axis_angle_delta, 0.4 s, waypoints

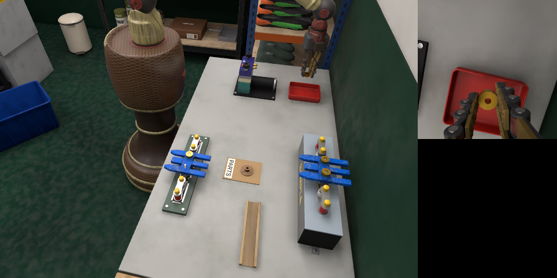R 803 -79 902, 1 0 -100, 97 22 1, 23. Base. Camera 544 -1264 1623, -11 69 -72, 99 16 0

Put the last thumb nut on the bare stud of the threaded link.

position: -8.7 -12.0 0.3; rotation: -0.02 0.03 1.00 17.4; gripper: 0.1
base: 0.0 0.0 0.0
